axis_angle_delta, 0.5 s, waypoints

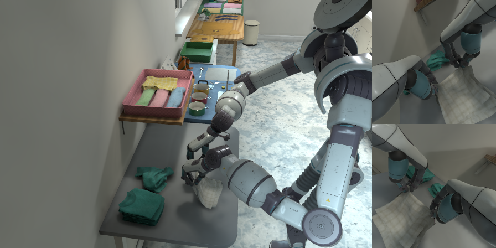R 589 109 866, 0 10 -99, 96 26 3, 0, tips 22 54 151, 30 70 155, 6 65 153. L 589 230 863, -1 -10 -100, -97 25 -2, 0, tips 22 -52 151, 28 -70 154, 6 -66 153. Base. Camera 456 1285 1892, 13 -82 -56, -99 -15 -1

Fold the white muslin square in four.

right position: -1.2 0.0 3.7; rotation: 0.41 -0.91 0.01 1.6; thumb: 0.3 2.4 -1.1; index: -0.1 -2.1 -0.9; middle: 0.1 -0.6 -0.3
left position: -1.3 0.0 3.8; rotation: -0.17 -0.99 0.00 1.5; thumb: 0.3 -2.5 -1.1; index: 0.0 2.0 -0.8; middle: 0.1 0.7 -0.3
base: 0.0 0.0 0.0
